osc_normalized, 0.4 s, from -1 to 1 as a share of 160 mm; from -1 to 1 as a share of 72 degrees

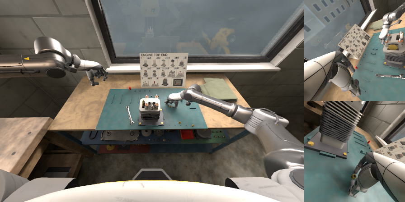R 622 -152 10, -3 5 -100, 41 91 4, 12, tips 16 31 122, 18 71 124, 6 47 80, -11 43 71. L 581 287 297, 0 0 -100, -81 58 0, 13, tips 16 -30 123, 18 -72 124, 7 -47 80, -11 -44 71. Base. Head 0 50. Camera 133 1 668, 64 0 -77, 0 -100 0

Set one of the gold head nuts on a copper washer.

[0.001, 0.003, -0.002, 0.000, 0.000, 0.000, 0.91, 0.007, 0.029, 0.000, 0.007, -0.031, 0.000, 0.000, 0.000, 0.000, 0.000, 0.000, 0.000, 0.000, 0.000, 0.000, 0.000, 0.000, 0.000, 0.75, 0.000, 0.000, 0.000, 0.000, 0.000, 0.000, 0.000, 0.000, 0.000, 0.000, 0.000, 0.000, 0.000, 0.000, 0.000, 0.000, 0.000]
